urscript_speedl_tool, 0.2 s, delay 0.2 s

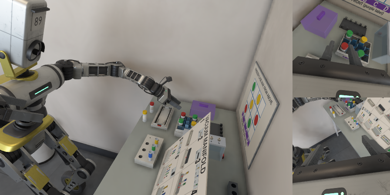R -308 292 414, 56 60 57, 75 -7 -66, 110. L 192 546 854, 82 56 -8, -10 0 -100, 39. Base. Camera 658, 2 51 86, 100 -3 0

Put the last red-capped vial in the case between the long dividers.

speedl(in_tool([0.000, 0.000, 0.000, 0.00, 0.00, 0.00]), a=5) # right
rq_move(0) # right
speedl(in_tool([-0.105, -0.101, -0.172, 0.45, -0.12, -0.30]), a=5) # left
rq_move(148) # left
set_base([0.000, 0.000, 0.00])
